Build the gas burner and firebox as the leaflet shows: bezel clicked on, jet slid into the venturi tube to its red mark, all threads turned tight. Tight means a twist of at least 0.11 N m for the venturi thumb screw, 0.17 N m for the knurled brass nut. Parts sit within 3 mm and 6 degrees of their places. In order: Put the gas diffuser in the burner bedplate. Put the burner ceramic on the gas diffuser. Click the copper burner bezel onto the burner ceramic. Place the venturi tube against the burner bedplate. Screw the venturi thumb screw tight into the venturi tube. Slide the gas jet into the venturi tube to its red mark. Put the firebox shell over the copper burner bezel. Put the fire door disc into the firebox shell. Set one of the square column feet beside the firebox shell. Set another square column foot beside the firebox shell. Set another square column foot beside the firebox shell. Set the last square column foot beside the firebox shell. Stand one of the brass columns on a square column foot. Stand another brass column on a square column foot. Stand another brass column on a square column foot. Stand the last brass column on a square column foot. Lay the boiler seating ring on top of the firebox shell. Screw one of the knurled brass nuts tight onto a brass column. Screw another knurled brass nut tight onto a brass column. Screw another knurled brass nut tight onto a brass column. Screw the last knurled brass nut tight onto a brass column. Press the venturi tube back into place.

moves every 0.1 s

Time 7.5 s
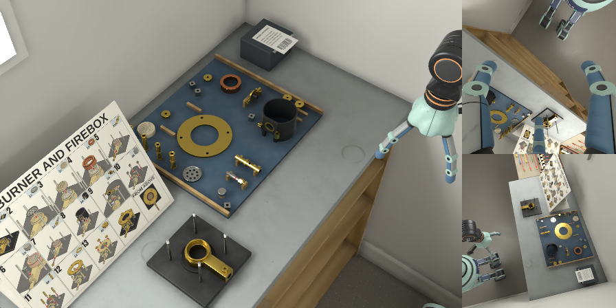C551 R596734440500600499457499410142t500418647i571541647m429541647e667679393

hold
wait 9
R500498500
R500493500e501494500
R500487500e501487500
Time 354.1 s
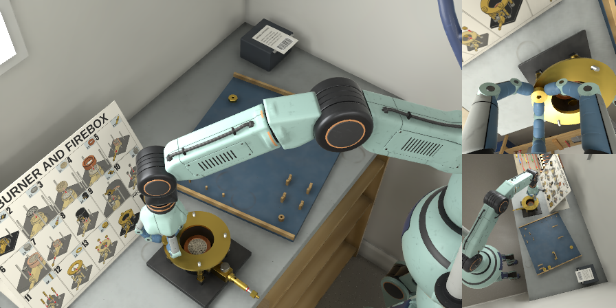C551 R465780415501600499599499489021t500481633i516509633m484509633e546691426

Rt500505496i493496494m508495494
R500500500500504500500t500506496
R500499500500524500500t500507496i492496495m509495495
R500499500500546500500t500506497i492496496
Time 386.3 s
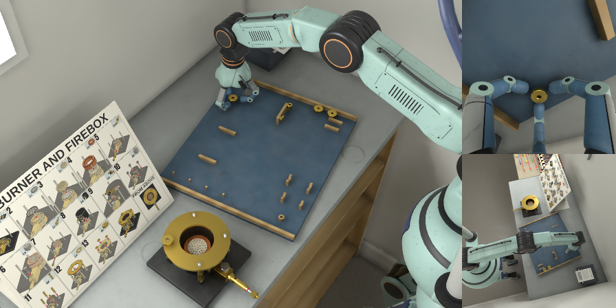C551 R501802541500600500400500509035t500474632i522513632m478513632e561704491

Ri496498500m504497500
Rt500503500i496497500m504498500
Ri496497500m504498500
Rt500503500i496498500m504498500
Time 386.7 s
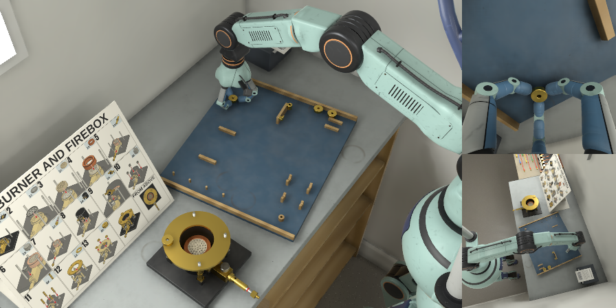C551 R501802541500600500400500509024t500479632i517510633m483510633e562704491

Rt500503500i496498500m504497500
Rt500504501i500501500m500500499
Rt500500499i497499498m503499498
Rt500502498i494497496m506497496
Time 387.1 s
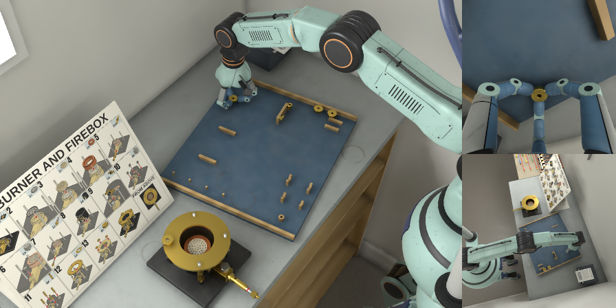C551 R501802541500600500400500509021t500481633i516509633m484509633e562704491

Rt500504496i490494494m510494494
Rt500505496
Rt500505497m509496495
hold
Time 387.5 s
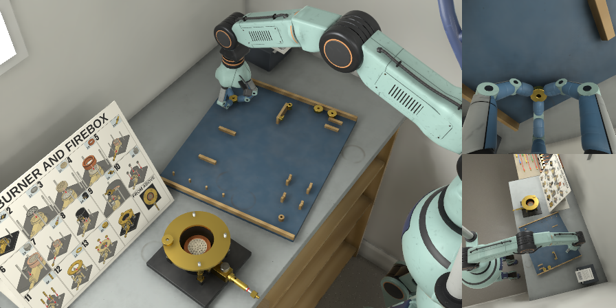C551 R501802541500600500400500509019t500482631i515508632m485508632e562704491

hold
R500498500
R500496500
R500490500
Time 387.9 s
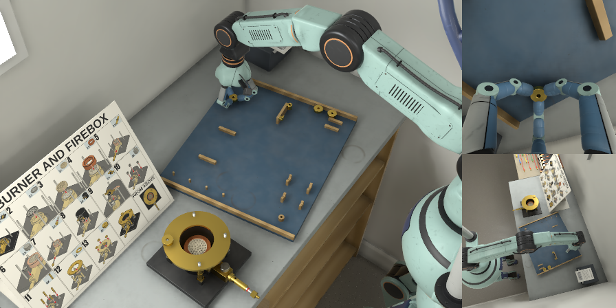C551 R501801541500600500400500509019t500481631i515508632m485508632e562704490

R500484500500499500500
R500473499500493500500
R499463497500486500500
R498454490500475500500
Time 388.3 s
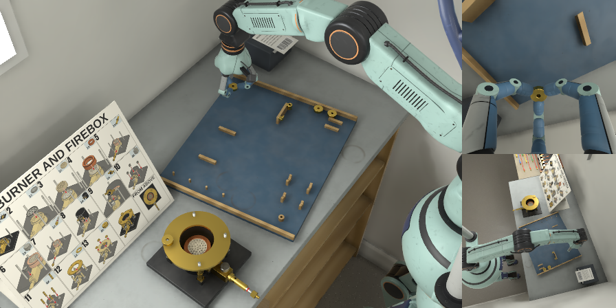C551 R500790541500600500400500498019t500481631i515508632m485508632e563697489

R496451481500465499500
R494455469500460499500
R491461459499457499500
R490471451499455499500
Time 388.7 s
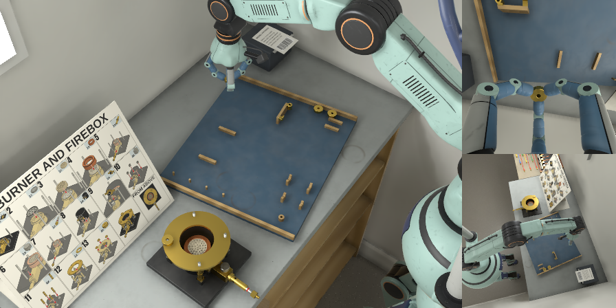C551 R497768525500600500423500436019t500481631i515508632m485508632e566682480

R489481446500453499500
R488489443500452499500
R488494442499451499500
R488497442499451499500
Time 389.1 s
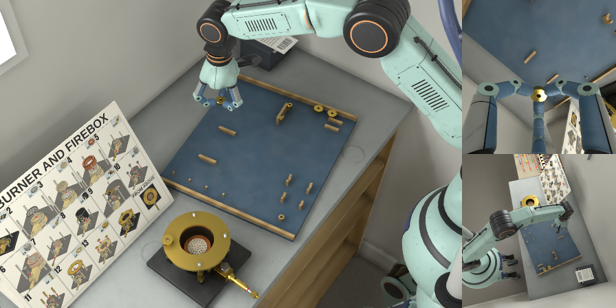C551 R493764503500600500478500402019t500481631i515508632m485508632e566672467

R488499442499451500500
R489500442499452500500
R489500441499452500500
R488500442500454500500
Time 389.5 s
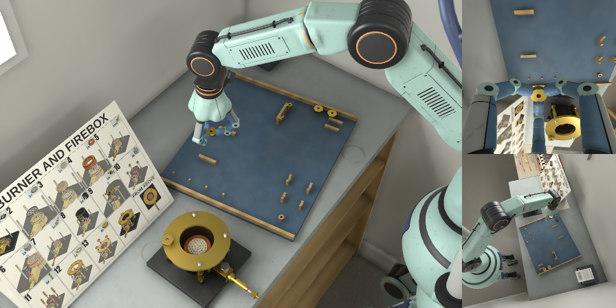C551 R487764474500600500557500418019t500481631i515508632m485508632e564668455

R488501442500455500500
R488502442499457500500
R489503444499462500500
R490505447499471500500
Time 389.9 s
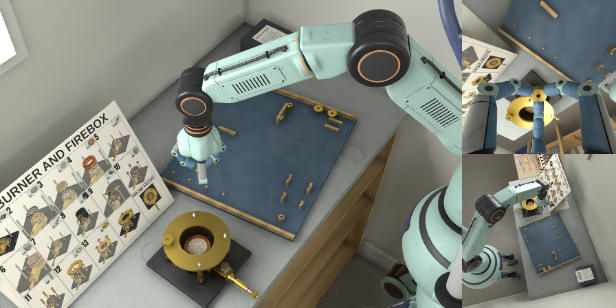C551 R482765449501600500594500466019t500481631i515508632m485508632e562668444

R491507453499481500500
R492509463499490500500
R494511472
R497511484i491495494m509498495
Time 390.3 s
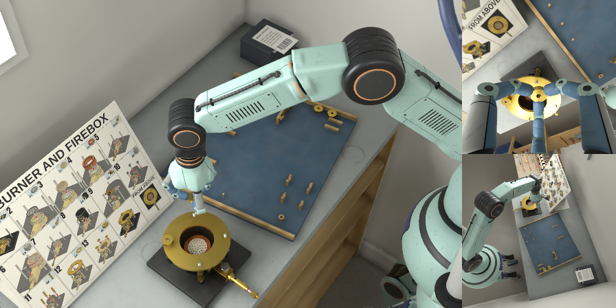C551 R479769434501600500598499479019t500481631i515508632m485508632e558672437

R499510492
R499506497
Rt500504498i492496495m507498496
Rt500503498i494497496m505498497
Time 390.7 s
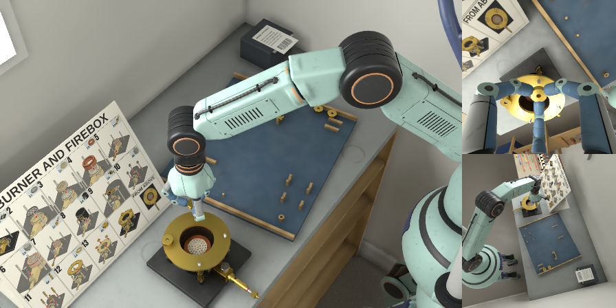C551 R479772433501600499598499479019t500481631i515508632m486509632e557673436

hold
Rt500503499
Ri493497496
hold
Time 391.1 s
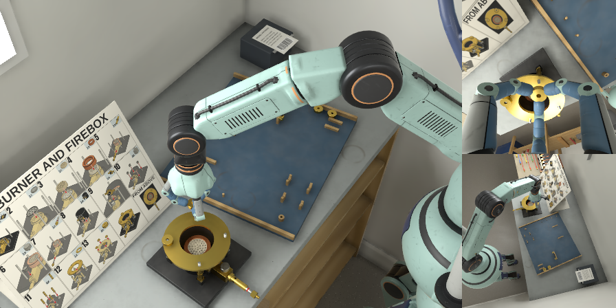C551 R479772433501600499598499479020t500481632i516508632m486509632e557673436

hold
hold
R501502500
R501504500499500499500
R500504501
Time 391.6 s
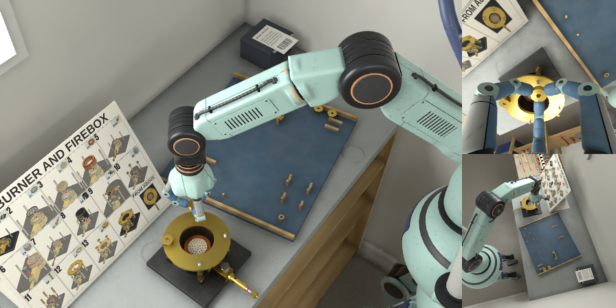C551 R479773433501600498598498479020t500481632i516508632m485509632e557673436

R500505501
R500505500
R500505500
R500505500
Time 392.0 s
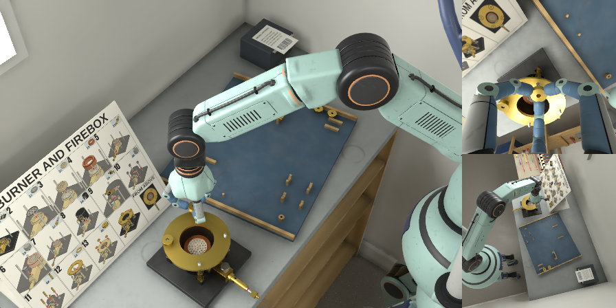C551 R479775433502600498598498479020t500481632i516508632m485509632e556674436

R500506500
R500506500
R500505500
R500505500
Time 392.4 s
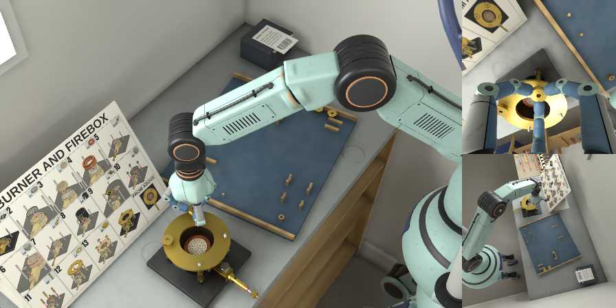C551 R479777433501600498598498479020t500481632i516508632m485509632e555675436

R500506500
R500506500
R500505500
R500504500
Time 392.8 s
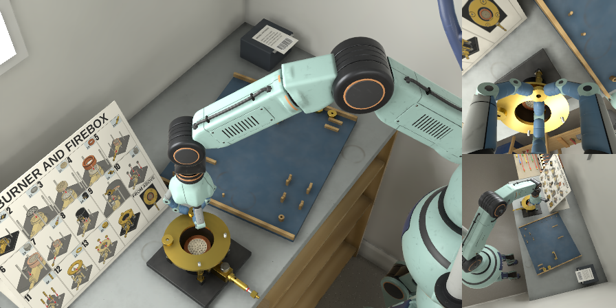C551 R479780433502600498598498479020t500481632i515508632m485509632e554676436

hold
R500500500t500504497i492496495m507497496
Rt500505497m507496496
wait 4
R500500500500523500500
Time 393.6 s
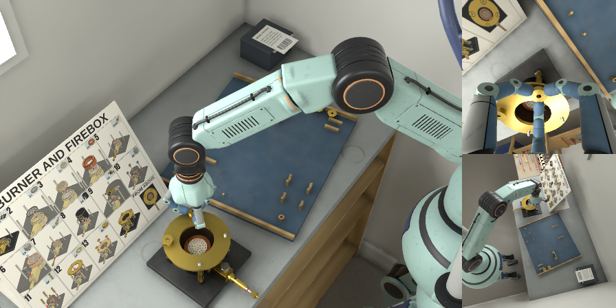C551 R479780433501600498596498473019t500482631i515508632m485508632e554676436

R500500500501547501500
R500500500501555500500i491496495m508497496
R500500500500557500500
R500500500500558500500
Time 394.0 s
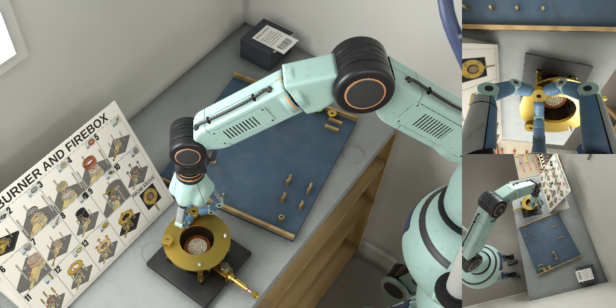C551 R479780433500600499544499410019t500482631i515508632m485509632e555676436

R501500500500559499500m508496496
R501500500500558499500
R501500500500559500500
R501500500500559500500
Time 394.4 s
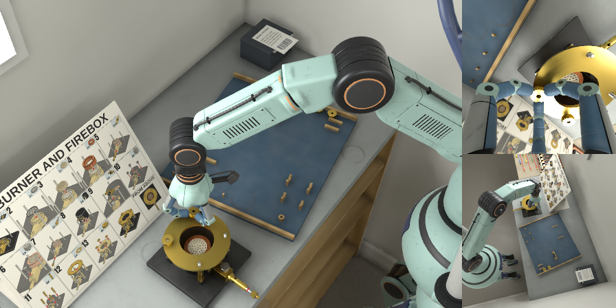C551 R479780433500600499458500409019t500482631i515508632m485508632e555676436

R501500500500558500500
R501500500500559499500
R501500500499557499500
R501500500500558500500
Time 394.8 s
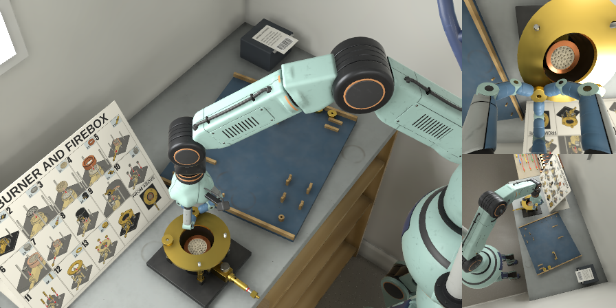C551 R479780433501600499403501476019t500482631i515509632m485509632e554676436

R501500499500558500500
R501500499500559500500
R501500499500559500500
R501500499500558500500
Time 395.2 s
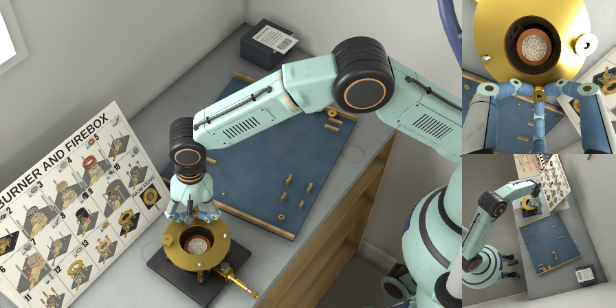C551 R479780433501600499420501561019t500482631i515509632m485509632e555676436

R501500499500559500500
R500500499500558500500
R500500499499557500500
R500500499499559500500
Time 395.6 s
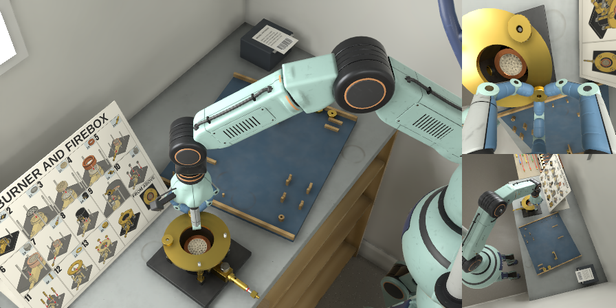C551 R479780433501600499485501599019t500482631i515509632m485509632e555676436

R500500499500559500500
R500501499500559499500
R500500500500558500500
R500500500500558500500
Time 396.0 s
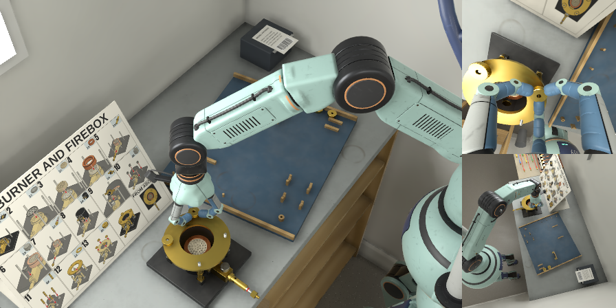C551 R479780433500600499576500565019t500482631i515508632m486508632e555676436

R500501500500553500500
R500500500500533500500
R500500500500511500500
hold
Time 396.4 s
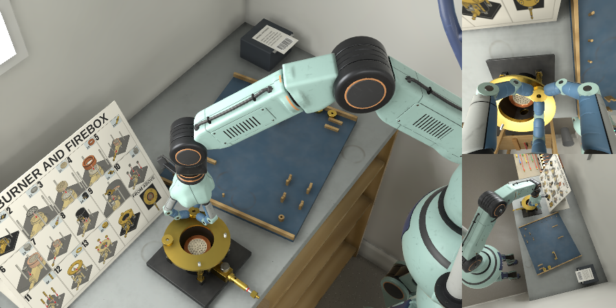C551 R479780433500600499596500529020t500481631i515508632m485508632e555676436

Rt500502498i494497496m505498497
R500501500500500500500t500502499i495498497m504498498
Rt500501499i498499499m502499499
Rt500499500i501501500m499500500
Rt500497500i502502500m497502500
hold
R500500500i501501500
R500500500500496500500i501501500m498501500
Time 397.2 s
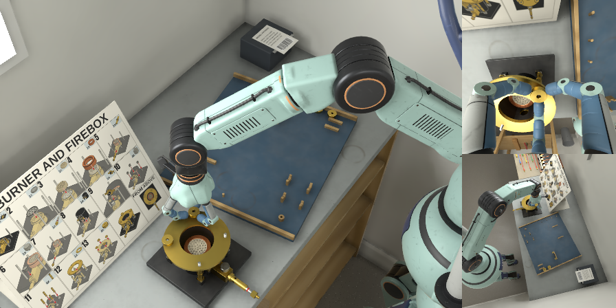C551 R479780433500600499596500529025t500478631i518510632m483510632e555676436

R500500500500475500500i501501500
R500500500500453500500t500500501
R500500500500444500500
R500500500500443500500
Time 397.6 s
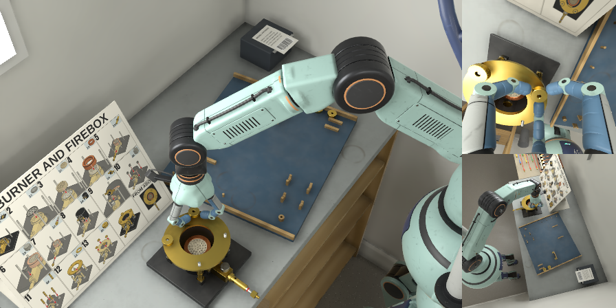C551 R479780433501600499563500578027t500478632i518511632m481511632e555676436

R500500500500442500500
R500500500500441501500
R500500500500443501500
R500499500500443500500
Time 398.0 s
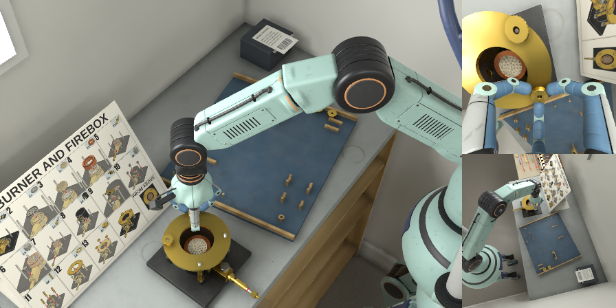C551 R479780433500600499490501600027t500478632i518511632m481511632e555676436

R500500500500442500500
R500500500500441500500
R500500500500441500500
R500500500500442500500
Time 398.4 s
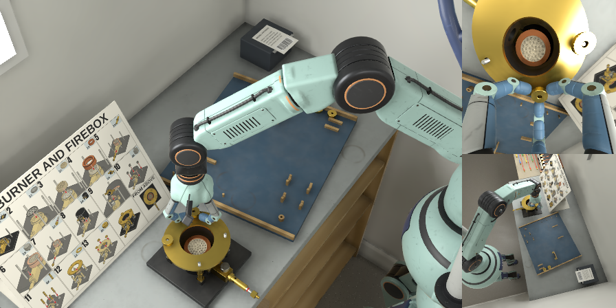C551 R479780433501600499411501545027t500478632i518511632m481511632e555676436

R500500500500442500500
R500500500500442500500
R500500500500442500500
R500500500500442500500
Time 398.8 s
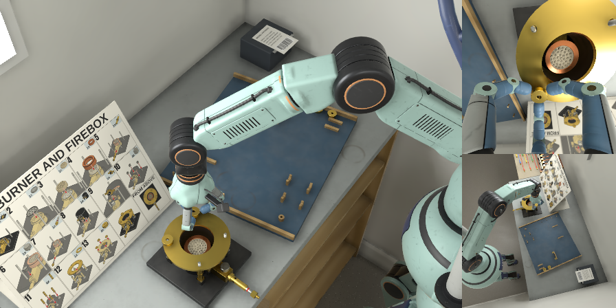C551 R479780433501600499409500459027t500478632i518511632m481511632e555676436

R500500500500442500500
R500500500500442500500
R500500500500441501500
R500500500500441501500
